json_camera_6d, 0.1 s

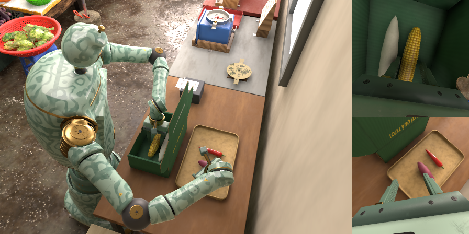R 106 212 1099, -19 12 97, 78 -59 23, 66. L -98 117 1324, -9 79 61, -95 -25 19, 51. Base. Camera 1113, 1 -65 -76
{"right": {"position": [0.106, 0.212, 1.099], "rotation": [-0.600, -0.800, -0.023, 0.776, -0.589, 0.225], "gripper": 0.066}, "left": {"position": [-0.098, 0.117, 1.324], "rotation": [-0.299, 0.563, -0.770, -0.950, -0.250, 0.187], "gripper": 0.051}, "base": [0.000, 0.000, 0.000]}

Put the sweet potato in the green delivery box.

{"right": {"position": [0.127, 0.204, 1.110], "rotation": [-0.681, -0.733, -0.009, 0.704, -0.658, 0.267], "gripper": 0.061}, "left": {"position": [-0.097, 0.101, 1.306], "rotation": [-0.299, 0.563, -0.770, -0.950, -0.250, 0.187], "gripper": 0.051}, "base": [0.000, 0.000, 0.000]}
